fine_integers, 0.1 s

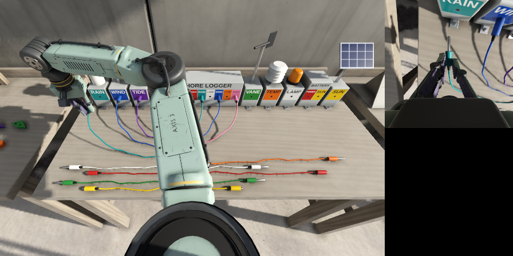R 724 413 90, 17 3 -99, 16 -99 0, 14. Base. Head 0 50. Camera 233 0 563, 64 0 -77, 0 -100 0
72352,41299,8997,-31064,-2539,-2668,1351,0,0,0,-16,8796

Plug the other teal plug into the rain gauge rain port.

74452,41295,8297,-31279,-368,-2823,49,13,1,2,-14,8795
